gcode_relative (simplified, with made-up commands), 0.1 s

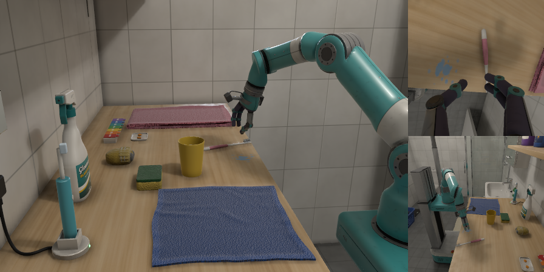R 338 -488 88, 25 -24 -94, 28 -91 31, 28, tips 0 -22 122, 10 21 123, -10 21 123. Camera 550 626 443, -8 -94 -32, -100 9 0

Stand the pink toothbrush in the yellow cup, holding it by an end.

G91 G1 X-11.4 Y-15.2 Z-4.1 A0.4 B-0.1 C0.8 S28.0
